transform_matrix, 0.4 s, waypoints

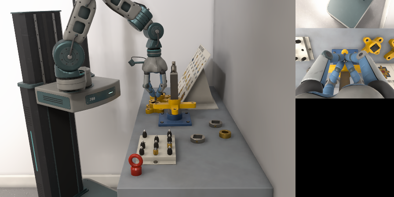R 372 169 129, 0 0 -100, 20 98 0, 10, tips 0 -14 156, 15 0 157, 0 15 157, -14 0 157. Base. Camera 1111 -841 482, -59 76 -29, 80 60 -4
matrix: -0.981 0.196 0.000 0.372 0.196 0.981 -0.003 0.169 -0.001 -0.003 -1.000 0.129; gripper: 0.010; thumb: 0.000 -0.014 0.156; index: 0.015 0.000 0.157; middle: 0.000 0.015 0.157; ring: -0.014 0.000 0.157
base: 0.000 0.000 0.000

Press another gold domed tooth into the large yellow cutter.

matrix: -0.981 0.194 -0.001 0.372 0.194 0.981 0.001 0.169 0.001 0.001 -1.000 0.123; gripper: 0.000; thumb: 0.000 0.007 0.143; index: -0.020 0.000 0.131; middle: 0.000 -0.020 0.130; ring: 0.021 0.000 0.131
